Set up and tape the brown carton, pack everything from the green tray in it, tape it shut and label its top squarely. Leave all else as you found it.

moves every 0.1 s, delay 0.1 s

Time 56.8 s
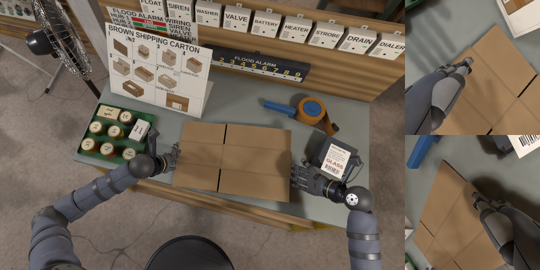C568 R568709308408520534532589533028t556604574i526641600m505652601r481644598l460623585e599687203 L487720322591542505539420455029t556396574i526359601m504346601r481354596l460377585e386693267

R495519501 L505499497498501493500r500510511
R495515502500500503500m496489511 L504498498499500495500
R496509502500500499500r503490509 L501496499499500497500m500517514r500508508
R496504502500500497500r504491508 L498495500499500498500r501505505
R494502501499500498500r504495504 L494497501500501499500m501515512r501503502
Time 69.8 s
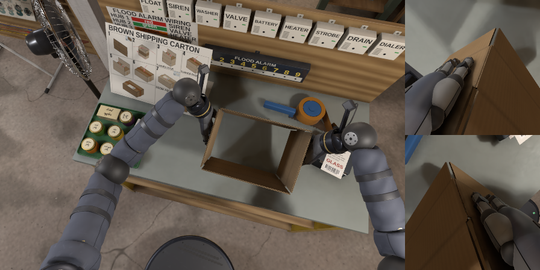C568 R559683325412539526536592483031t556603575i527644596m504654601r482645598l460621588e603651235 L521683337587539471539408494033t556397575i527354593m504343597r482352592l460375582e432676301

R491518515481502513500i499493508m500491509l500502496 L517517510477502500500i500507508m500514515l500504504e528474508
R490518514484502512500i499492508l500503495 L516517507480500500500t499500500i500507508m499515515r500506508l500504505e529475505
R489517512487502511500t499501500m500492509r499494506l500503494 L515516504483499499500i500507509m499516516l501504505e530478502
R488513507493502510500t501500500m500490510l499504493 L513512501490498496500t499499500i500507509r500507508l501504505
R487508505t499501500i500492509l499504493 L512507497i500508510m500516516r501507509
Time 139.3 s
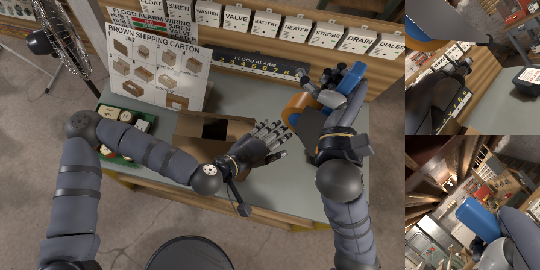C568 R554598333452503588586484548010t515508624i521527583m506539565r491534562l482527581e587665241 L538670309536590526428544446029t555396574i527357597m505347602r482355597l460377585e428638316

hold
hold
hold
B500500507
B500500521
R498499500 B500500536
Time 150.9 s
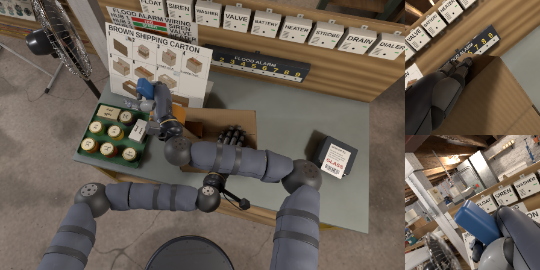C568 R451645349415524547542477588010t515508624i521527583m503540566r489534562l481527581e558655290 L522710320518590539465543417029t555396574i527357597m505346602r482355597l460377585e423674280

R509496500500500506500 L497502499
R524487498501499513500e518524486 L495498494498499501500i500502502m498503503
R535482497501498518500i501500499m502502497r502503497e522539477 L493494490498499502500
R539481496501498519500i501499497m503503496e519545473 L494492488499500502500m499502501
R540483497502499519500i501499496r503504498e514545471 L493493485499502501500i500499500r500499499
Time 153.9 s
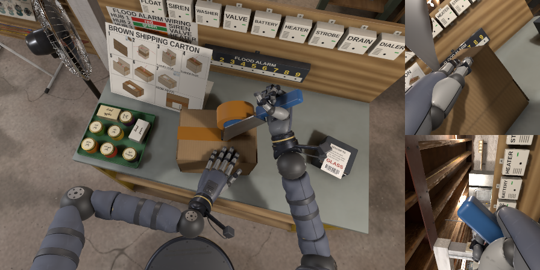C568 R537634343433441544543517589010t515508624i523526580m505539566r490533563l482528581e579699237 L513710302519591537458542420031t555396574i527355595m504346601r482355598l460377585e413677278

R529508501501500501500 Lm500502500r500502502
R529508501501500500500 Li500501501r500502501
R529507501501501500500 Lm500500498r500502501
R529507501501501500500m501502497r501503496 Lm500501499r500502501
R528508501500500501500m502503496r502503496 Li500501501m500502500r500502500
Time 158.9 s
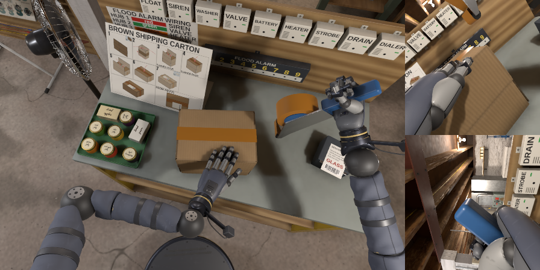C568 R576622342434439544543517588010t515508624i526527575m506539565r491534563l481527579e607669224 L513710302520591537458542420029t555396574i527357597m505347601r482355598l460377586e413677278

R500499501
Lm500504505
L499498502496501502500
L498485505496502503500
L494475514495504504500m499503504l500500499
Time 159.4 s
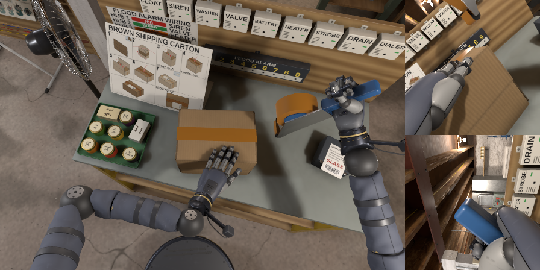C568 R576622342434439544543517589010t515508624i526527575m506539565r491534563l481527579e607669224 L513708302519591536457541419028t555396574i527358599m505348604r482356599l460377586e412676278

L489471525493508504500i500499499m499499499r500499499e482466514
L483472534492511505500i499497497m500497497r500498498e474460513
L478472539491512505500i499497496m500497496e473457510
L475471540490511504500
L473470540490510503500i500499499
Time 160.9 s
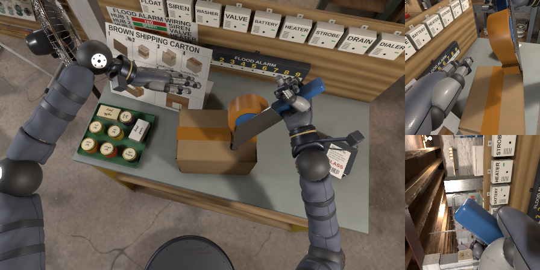C568 R542621344440448560541544580010t515508624i526527575m506539565r491534563l481527579e582694243 L473651339522590462413501451027t555396574i527357597m504352608r482355598l460377585e396634286

R452478493495481489500e519464527
R455479492504477484500m499502498r499503496 L501500499
R455484494512477482500m498503498
R454490497517479481500r499502496
R451497499520481480500m499503496r500502494
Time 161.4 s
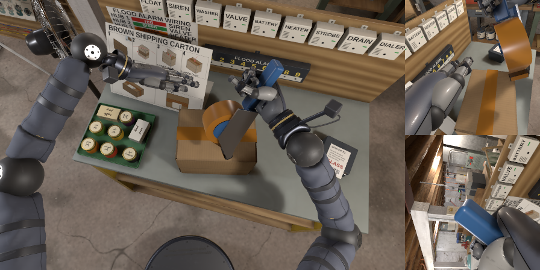C568 R513612339411466530520530593010t515508624i526527575m505540566r490535563l481527580e588678257 L472648338522588459412500453028t555396574i527357597m504350606r482355598l460377585e398633287

R451503499521484481500m500502495r500501493
R452507499520486483500m502502494r501501492
R455509499518488485500
R468508499514492489500
R486504500507497494500
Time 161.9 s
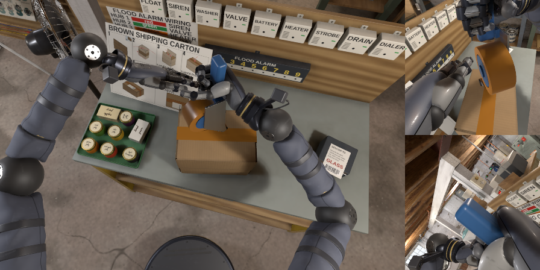C568 R487616337400492495496492600010t515508624i526527575m506540565r491534562l481527579e583670269 L472649338522588459412500453028t555396574i527357597m504350606r482355598l460377585e398633287

hold
hold
hold
R501499500500500499500
Lm500496495
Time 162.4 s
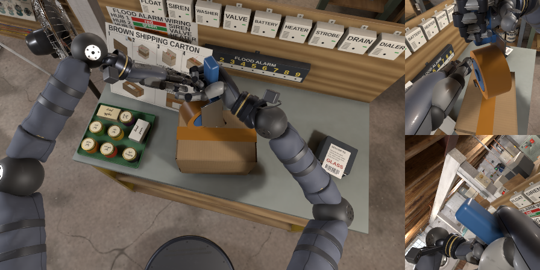C568 R485617337400495494495488599010t515508624i526527575m506539565r491534562l481527579e581670270 L472648338522588459412500453028t555396574i527357597m504350606r482355598l460377585e398633287

Lt511508504i499504505m500499498
R500499499500500499500 Lt523533521i497511512m500507506r501506506l501501502
Lt514563538i495526521m500522514r503517514l503503505
Lt480586546i496528520m500536516r504523518l507509511
Lt442586530m500534510r504528516l510517515
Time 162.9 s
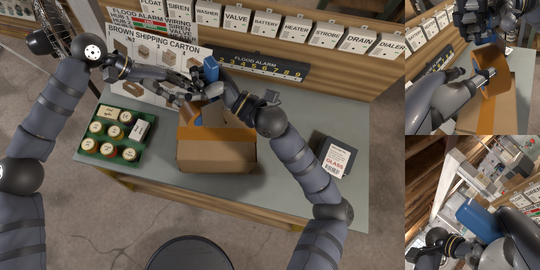C568 R485617337400496494494488599010t515508624i526527575m506539565r491534562l481527579e581670270 L472649338522588459412500453054t576439603i523374614m504365619r484366608l462379588e398633287

Lt450556512i499515507l508512510
Lt466529499r501514505l504506505
R500499499500500499500 Lt488511497i499505502m500502500l502502501
Lt493505498l501501501 B500500499
Lt497502499 B500500492
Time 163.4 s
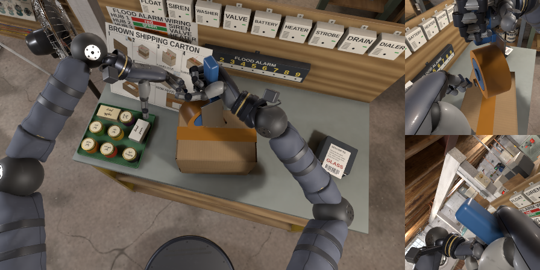C568 R485617337400496494494488599010t515508624i526527575m506539565r491534562l481527579e581670270 L472649338522588459412500453096t518511623i521394624m504393625r487392621l471395602e398633287

B500500479
R502499499500500499500 L502500499500501500500 B500500464
B500500451
B500500440
R503499499 L503499498 B500500432
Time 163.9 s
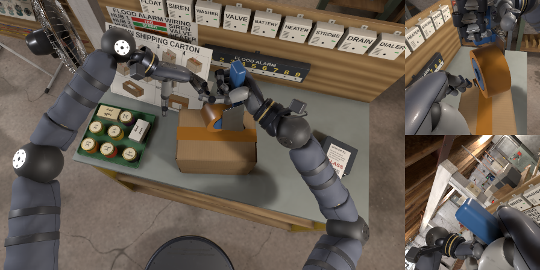C568 R503617335400496506506488599010t515508624i526527575m506539565r491534562l481527579e588670260 L490649338517588456406500465096t516512623i521394624m504393625r487393621l472396602e408633294

B500500429
R500498498 B500500428
B500500431
B500500437
B500500446
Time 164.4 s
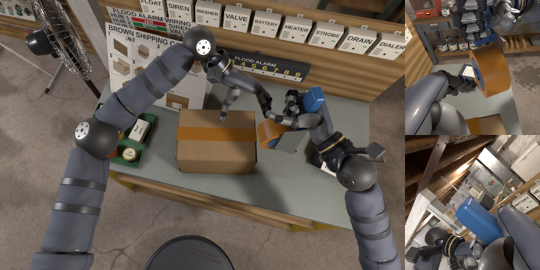C568 R540617323405496532532488594010t515508624i526527575m506539565r491534562l481527579e602670228 L528649329504588453400500491096t516512623i521394624m504393625r487393621l472396602e437633309

R498499500m499501498r499503497 B500500457
R497499501m499502498r499503498 B500500471
R496499501m499503497 L497500501 B500500486
R495498501m500502496r499503497 L496500502
R496498501m500502495r499502495
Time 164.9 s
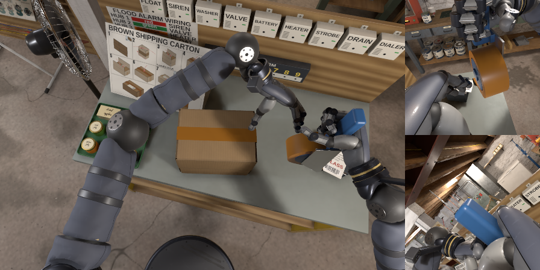C568 R555617315410496543543488589010t515508624i526527575m505540566r490535563l481527580e606670210 L544649322498588453400500503096t516512623i521394624m504393625r487393621l472396602e454633313

Rm501501494r499502494
hold
hold
hold
hold
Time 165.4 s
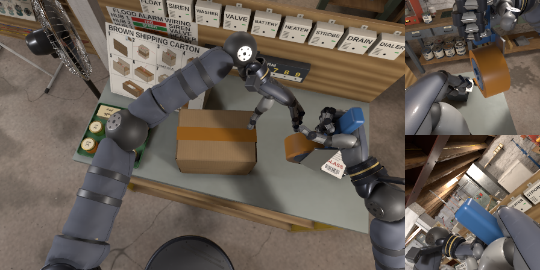C568 R554617315410496543543488589010t515508624i526527575m505539565r490534563l481527580e606670210 L543649322499588453400500503096t516512623i521394624m504393625r487393621l472396602e453633313

hold
hold
hold
hold
hold
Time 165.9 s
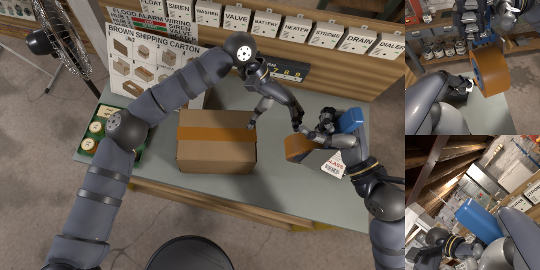C568 R554617315410496543543488589010t515508624i526527575m505539565r490534563l481527580e606670210 L543649322499588453400500503096t516512623i521394624m504393625r487393621l472396602e453633313

hold
hold
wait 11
R502520499500499501500 Lt499488501i500509501m500506500r500507500l500504502
R505543499501498503500 L500500499t499482501i500515501m500513500r500513500l500509505
R506555499501498504500 L501500499t500483501i500514500m500513500r500513500
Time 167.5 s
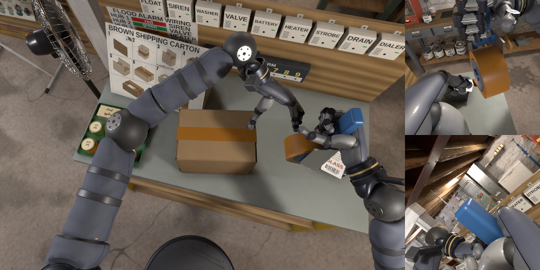C568 R554620315410495542543488590010t515508624i526527575m506539565r490534563l481527580e605672209 L543649322499588453400500503096t515510623i521397625m504395625r487394621l472397603e453633313

R505555497501498504500 L502500499t500486500i500512500m500512500r500513500l501506503
R502558496500498503500 L502499499t500494500i500512500m500512500r500513500l501508503
R499559495500499501500 L501499498t500494500i500506500m500512500r500512500l501510502
R497558495500500499500 Lt500495500i500505500m500505500r500506500l500510502
R496555497499502497500 L500500499i500503500m500505500r500504500
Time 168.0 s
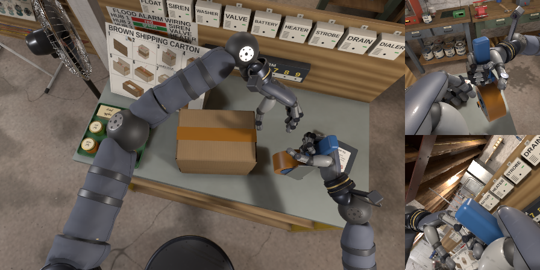C568 R557652314409489540541490591010t515508624i526527575m506539565r490534563l481527580e593692199 L544649322499588453400500503058t515490624i521418625m504415625r487416621l473411609e454633313

R496552501498503495500 L501500499t500497500m500501500l500504500
R497546504498503493500 L502500499500501500500t501489499i500507499m500504499
R498527503499502495500 Lt500498500i500502500m500501500
R499508501 Lt500502500i500499500m500501500
hold
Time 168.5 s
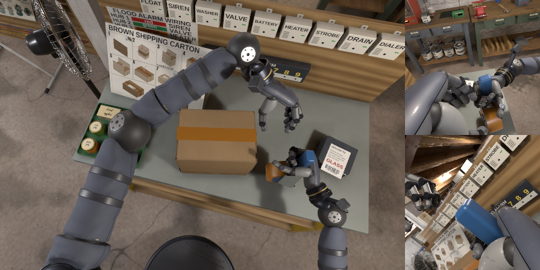C568 R555677314410495544544488589010t515508624i526527575m506539565r490534563l481527580e581703195 L545649322498588453400500504043t516480624i521424625m504420625r487420621l473419609e455632313

hold
R499499499499500499500
hold
R500499500 L500499499
L501499499
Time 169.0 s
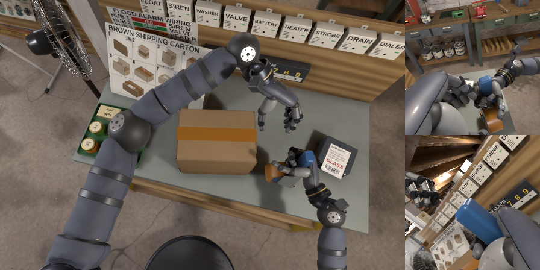C568 R555677314410496544544488589010t515508624i526527575m506539565r490534563l481527580e581703195 L545649322498588453400500504050t515485624i521421625m504420625r487420621l473419609e455632313

hold
hold
hold
R500502499 L515506493
R500504498500500500500 L532513486
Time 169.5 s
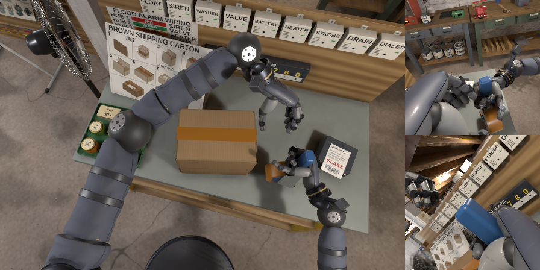C568 R555677314410496544544488589010t515508624i526527575m506539565r490534563l481527580e581703195 L546649322499588453400500504050t515485624i521421625m504420625r487420621l473419609e456632313

R501506498 L540517483
R502506498500500501500 L540516484
R501506498 L538516484
R499506498 L534515485e530497483
L520509491e517496489
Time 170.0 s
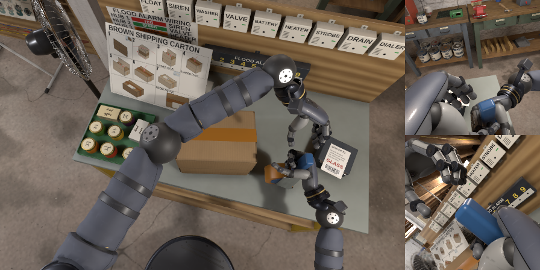C568 R556681314410494544544489589010t515508624i526527575m506539565r490534563l481527580e578705194 L567658313498588453400500504050t515485624i521421625m504420625r487420621l473419609e473634306

L506501497501499500500
hold
hold
L499500500
hold
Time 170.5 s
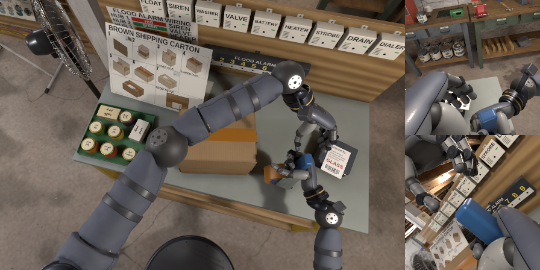C568 R555682314410494544544489589010t515508624i526527575m506539565r490534563l481527580e578706194 L570659312498588453400500503050t515485624i521421625m504420625r487420621l473419609e477633303

hold
R500499499
R499499499
hold
hold
hold
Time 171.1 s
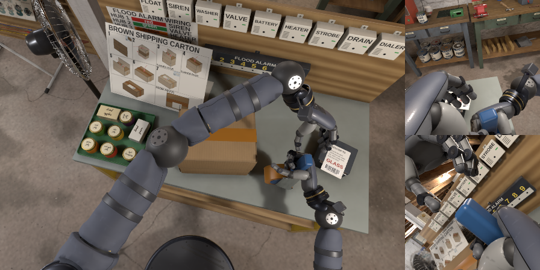C568 R555682313410494544544489589010t515508624i526527575m506539565r490534563l481527580e578706194 L570659311498588453400500503050t515485624i521421625m504420625r487420621l473419609e477633303

L500509494t500495500i500505500m500504500r500505500l500504500
L499518489e490510506
L498520490m500504500r500505500l500504500e490510506
L498515492t500496500i500504500m500504500r500504500l500504500
R499500499499499500500 L499512493i500504500m500504500r500504500l500504500
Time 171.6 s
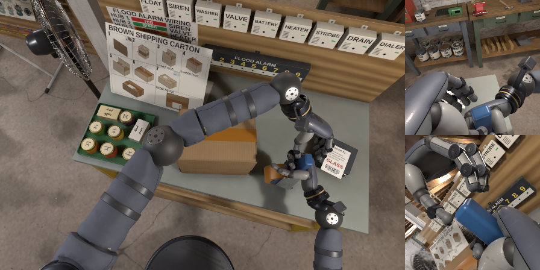C568 R555682313410494544544489589010t515508624i526527575m506539565r490534563l481527580e578705194 L570666308498588453400500503041t515481624i521426625m504425625r487425621l473423609e474636305

L500507495t500497500i500504500m500504500r500504500l500504500
L500504497t500497500i500504500m500504500r500504500l500504500
Lt500497500i500504500m500504500r500504500l500505500
Lt500497500i500504500m500504500r500504500l500505500
Lt500497500i500504500m500504500r500504500l500505500
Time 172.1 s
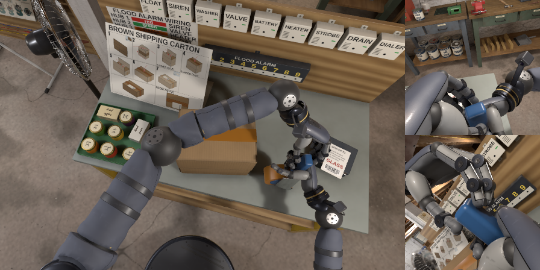C568 R555682313410494543543489589010t515508624i526527575m506539565r490534563l481527580e578705194 L570669306498588453400500503030t515476624i521432625m504431625r487432621l473430609e473639306

Lt500497500i500504500m500504500r500504500l500505500
Lt500497500i500499500m500504500r500504500l500505500
Lt500496500m500504500r500504500l500505500
Lm500499500r500504500l500505500
Lt499496500r500504500l500505500
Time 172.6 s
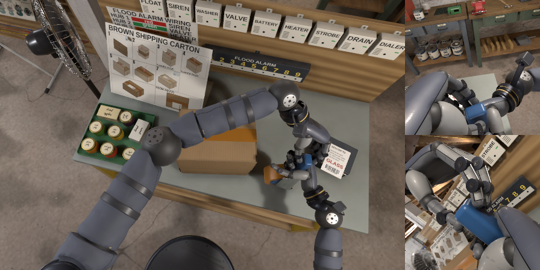C568 R555682313410494543543489589010t515508624i526527575m506539565r490534563l481527580e578705194 L570669306498588453400500503023t516472624i521433625m504435625r487438621l472438609e473639305

Lt499496500r500504500l500505500
Lt500496500r500504500l500505500
Lt500496500r500504500l500505500
R500499500500500500500m500501499r500501498 Lt501493498i500504499m500502499r500496500l500493500
Rm500500499r500501499l501500500 Lt502480493i500511497m500507498
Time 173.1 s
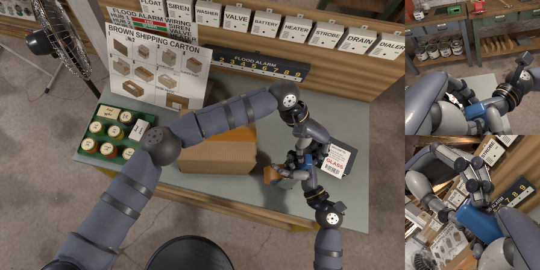C568 R556682313410494543544489589010t515508624i526527575m506539565r490534563l481527580e578705194 L570669306498588453400500503020t515468624i521432625m504433625r487444621l472445609e473639306

Rt500499500m500500499r500501500l500501500 Lt504468485i500518494m500511496
Rt500498500i500501501m500501500r499501500l499501501 Lt504467484i499519494m500511496
Rt500496500i500502502m500502500r499502501l499501501 Li499519494m500512496r500501500l500501500
Rt500495500i500502502m500502500l500502501 Li499520493r500501500l500501500
Rt499486500i493524537m500517538r499518539l498529524
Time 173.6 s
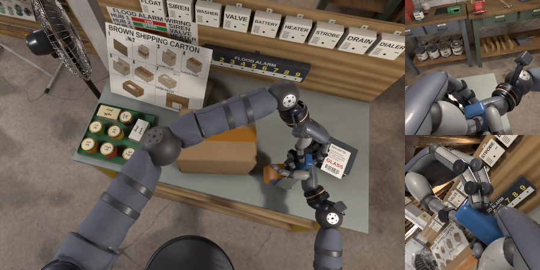C568 R556682313410493543544489589014t515505624i526528576m505540567r489535565l479528581e578706194 L570669306498588453400500503016t515465623i520434625m504434625r487439621l472437609e473639306

Rt500485499i492563550m499547556r498560556l496563527
Rt503485497i493575538m499568548r497569548l493572514
Rt501488496i500552512m499549521r499552518l496543499
Rt500492497i502518499m499518504r500520501l499517494
Rt499500500i503505499m500505501r501506500l500505498
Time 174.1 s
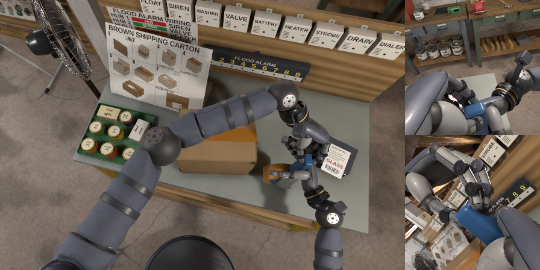C568 R556681313410494543543489589096t516484622i518601625m504601625r487601622l473599605e578705194 L570669306498588453400500503016t515465623i521434625m504434625r487439621l472437609e473639306

Rt499504502i502504499m500505500r500504500l499504498
hold
Rr500502499l499502499
Rm500501500
R502500498m500501500
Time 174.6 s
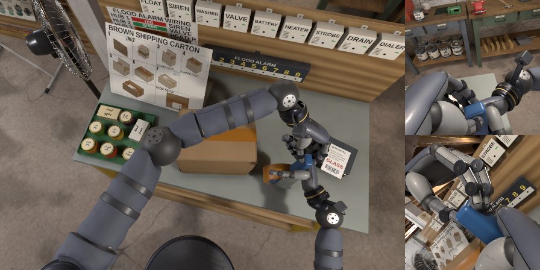C568 R556681313410494543543489589096t515487623i521605624m504605625r488606622l472603603e578705194 L570669306498588453400500503016t515465623i521434625m504434625r487439621l472437609e473639306

R516501491
R532502484
R541503480
R542503479e510494486
R543502479e511493487 Lm501513494
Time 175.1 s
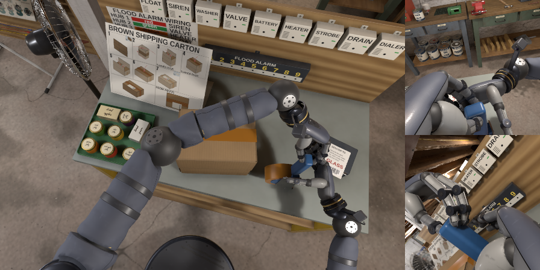C568 R570683306410494543544489589096t515487623i521605624m504606625r488607621l472604602e580704189 L570669306498588453400500503016t514465623i521434625m504434625r487439621l472437609e473639306

R544502478501501499500e511493489
R548503476e511492490
R550502475501501499500e511491492 L500498500500501500500
R532500483501501499500e507494495 L500496499503505498500
R510500494 L500494498507508497500
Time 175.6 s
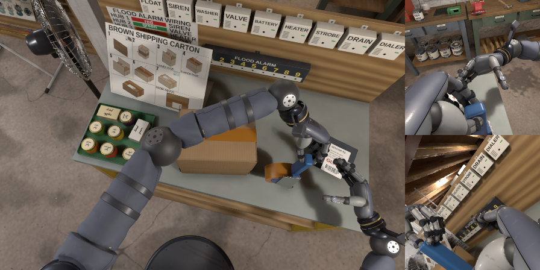C568 R595684294411495545545487588096t515487623i521605624m504606625r488607621l472604602e586700183 L570669306498589454400500505016t514465623i521434625m504434625r487439621l472437609e473639305

L498494497512509495500
L497498497516510493500
L497503497518510492500
L498507496519509492500
L498513496520508492500e483501508
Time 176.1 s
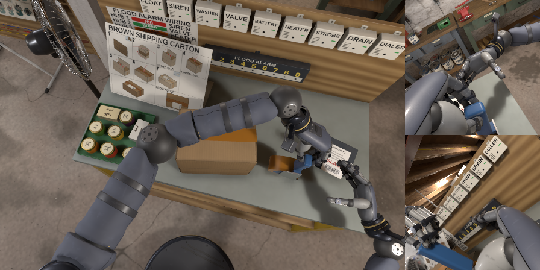C568 R596684294411495545545487588096t515487623i521605624m504606625r488607621l472604602e587700183 L570670306503598479403508524016t515465624i521434625m504434625r487439621l472437609e470638307

Re500500500 L498518496521507492500
L498524497523507492500
L497531496523506492500
L497541496524505492500
L498545497525505492500m500511496
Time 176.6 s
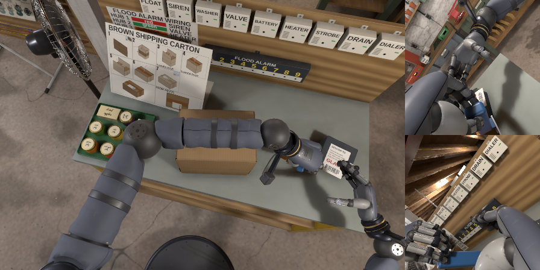C568 R595684293411495545545487588096t515487623i521605624m504606625r488607621l472604602e587699183 L569683305518596519409509539016t516466624i521435625m504435624r487439621l472437609e461641311

L498552497525504492500
L498554497524503492500
L498548497520502493500
L499539497516501494500t501466483i500518494m501509497
L499535499515501495500
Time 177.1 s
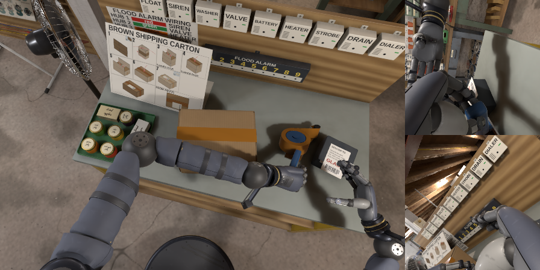C568 R596684294411495545545487588096t515487623i521605624m504606625r488607621l472604602e587700183 L569709305534577554412505548015t518466624i520435625m504437624r487439621l472437609e456656310

L499535499515500495500
L500536500514500495500t499466483
L500538500514500495500
L499538499515500494500
L499536498514500494500
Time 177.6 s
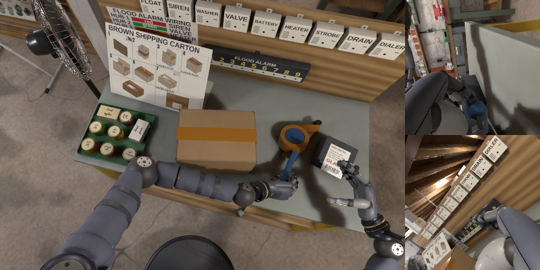C568 R596684294411495545545487588096t515487623i521605624m504606625r488607621l472604602e587700183 L569729305541557571413501549016t517466624i521435625m505436624r487439621l472437609e453679300

L499523499509500496500
L499508500
Lt502468484i499519493
hold
hold
hold
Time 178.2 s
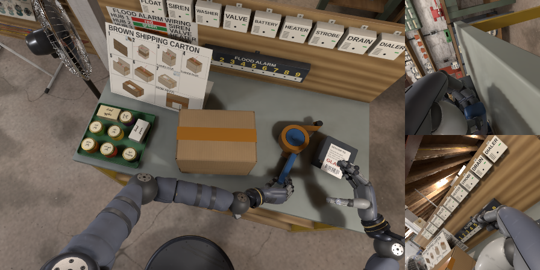C568 R596684293411495545545487588096t515487623i521605624m504606625r488607621l472604602e587700183 L569737305544547577413500550016t514465624i521434625m505434625r487439621l472437609e451692290

hold
hold
R499500501
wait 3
Lt501481493i500511497m500507498
Lt500498500i500501500m500501500
Lt500501500i500499500m500499500r500498500l500498500
Lt500502500i500497500m500497500r500497500l500497500
Lt500503499i500496500m500496500r500495500l500495500
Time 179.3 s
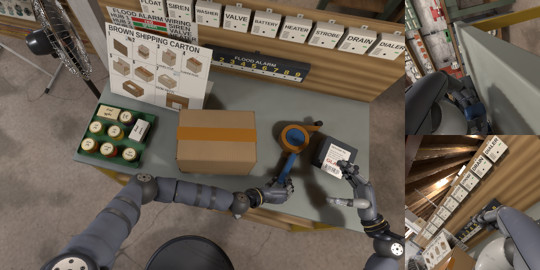C568 R595684294411495545545487588096t515487623i521605624m504606625r488607621l472604602e587700183 L569737305544547577413500549019t514467624i521433625m504433625r487439621l472437609e451692290

Lt500510500i500493500m500493500r500490500l500490500
Lt500518500i500486500m500487500r500489500l500487500
Lt500515501i500490500m500491500r500488500l501487500
Li500496500m500496500r500491500
Lt501503500
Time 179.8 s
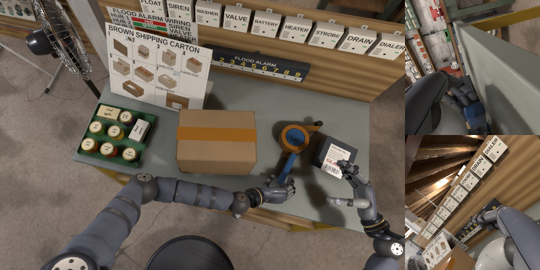C568 R595684294411495545545487588096t515487623i521605624m504606625r488607621l472604602e587700183 L569737305544547577413500549047t514483624i521420625m504420625r487426621l472422610e451692290

Ll500499500
hold
hold
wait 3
L500493500
L500480500
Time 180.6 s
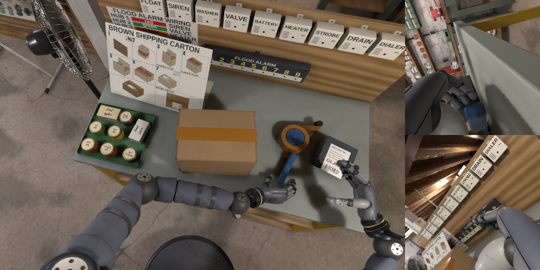C568 R595684294411495545545487588096t515487623i521605624m504606625r488607621l472604602e587700183 L569736305544547577413500549050t515485624i521421625m504421625r487420621l473418610e451692290

L499469500
L499466500
L500466500
L500467500e502479515
L500473500e502482512
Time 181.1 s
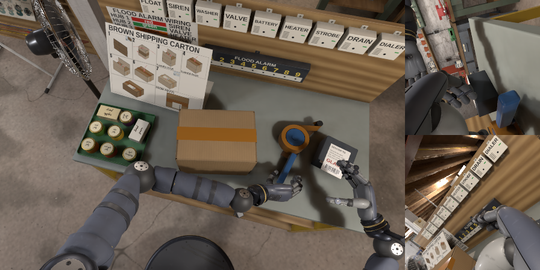C568 R595684294411495545545487588096t515487623i521605624m504606625r488607621l472604602e587700183 L569720305544547577413500550050t515485624i521421625m504421625r487420621l473418610e451684297

L500486500
hold
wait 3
Lt503499501i500497500m500499500
Lt526485499i501484499m499490502r500496501l500499500
Lt548463488i503462492m499467501r499484500l497493498
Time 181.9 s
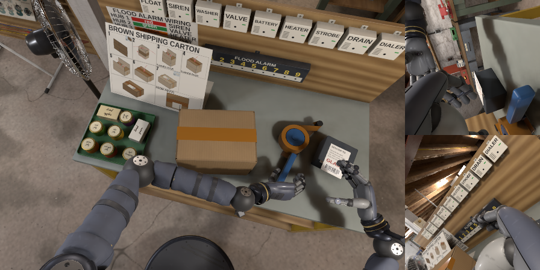C568 R595684294411495545545487588096t515487623i521605624m504606625r488607621l472604602e587700183 L569714305544547577413500549050t516485624i521420625m504421625r487420621l473418610e451679300

Lt550442470i504448480m500446491r497462496l493481493
Lt524433457i504458478m501446482r496450484l490471486
Lt491441459m501465482r497459481l491470481
Lt483466476i501492492r498477485l495482487
Lt488487491i501495494m500491491r499490491l498491492
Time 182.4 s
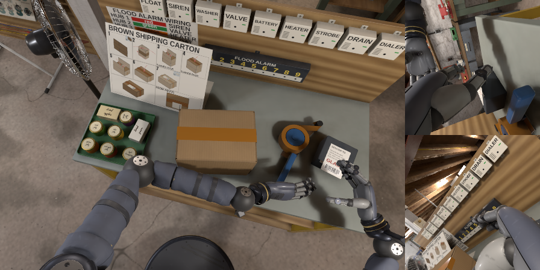C568 R595684294411495545545487588096t515487623i521605624m504606625r488607621l472604602e587700183 L569714305544547577413500549035t570410583i526363604m504357612r484369609l463389597e451679300

Lt494497500i501495494m500493492r499493493l499494494
Rt504502501i500502499 Lt498499500
Rt529520502i501510496m500507499r500502500 Ll499497497
Rt555550492i504526485m500518496r499511496l498504498 Lt498499500
Rt555577472i505534477m500534487r497519492l494510493 Lr500499499
